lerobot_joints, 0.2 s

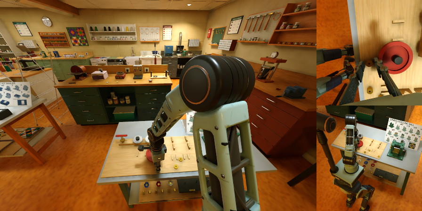R joints -18 24 13 129 -11 27 -71, 349 183 36, 0 1 -100, 94 35 0, 37. Torso joints 341. Base. Camera 9 143 678, 84 8 -54, 9 -100 0
{"j1.pos": -18.2, "j2.pos": 24.2, "j3.pos": 12.9, "j4.pos": 129.2, "j5.pos": -10.9, "j6.pos": 27.2, "j7.pos": -70.7, "grip.pos": 27, "t1.pos": 340.6, "forward.pos": 0.0, "left.pos": 0.0, "turn_left.pos": 0.0}

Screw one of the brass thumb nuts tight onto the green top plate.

{"j1.pos": -18.2, "j2.pos": 24.2, "j3.pos": 12.9, "j4.pos": 129.2, "j5.pos": -10.9, "j6.pos": 27.3, "j7.pos": -70.7, "grip.pos": 11, "t1.pos": 340.6, "forward.pos": -0.2, "left.pos": 0.0, "turn_left.pos": 0.0}
